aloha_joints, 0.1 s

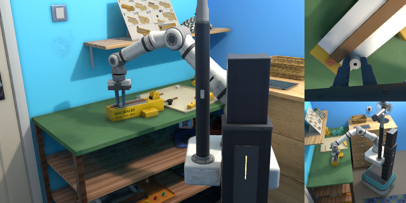R joints -64 41 74 0 66 -117, 336 580 93, -1 0 -100, 2 -100 0, 20. Torso joints 388. Base. Camera -1305 112 624, 94 17 -30, 17 -98 -5
[-1.125, 0.715, 1.283, 0.005, 1.149, -2.040, 0.18, 0.388, 0.000, 0.000, 0.000]

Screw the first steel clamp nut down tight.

[-1.127, 0.717, 1.279, 0.000, 1.153, -1.534, 0.00, 0.388, 0.000, 0.000, 0.000]
